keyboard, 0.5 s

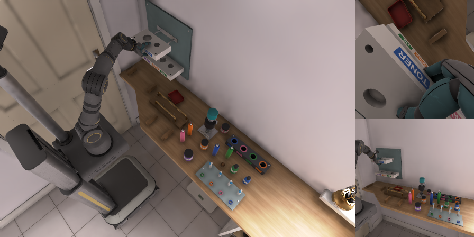R -158 854 998, 68 16 72, -11 99 -12, 31, tips 13 19 104, 18 61 105, 4 62 105. Base. Camera 1223, 1 86 52, 100 -1 0

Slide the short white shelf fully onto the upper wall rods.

> d3 w3 x15 thumb -1 2 -2 index 1 -1 0
